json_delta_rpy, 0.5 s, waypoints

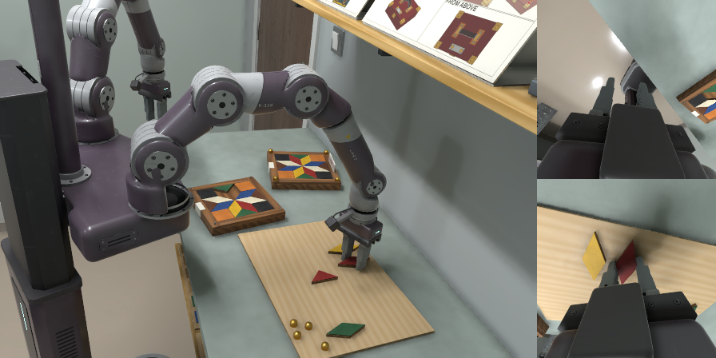R 474 -373 22, 0 0 -100, 7 -100 0, 34. L 325 369 160, 1 0 -100, 30 -95 0, 42. Base. Camera -314 -972 756, 56 67 -48, 79 -61 6

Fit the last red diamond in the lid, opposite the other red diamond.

{"right": {"position": {"x": -9.8, "y": 38.2, "z": 41.5}, "rotation": {"roll": 0.4, "pitch": 0.2, "yaw": -7.5}, "grip": 0.31}, "left": {"position": {"x": 0.1, "y": -0.3, "z": 0.1}}, "base": {"forward": -0.1, "left": 0.2, "turn_left": 0.0}}
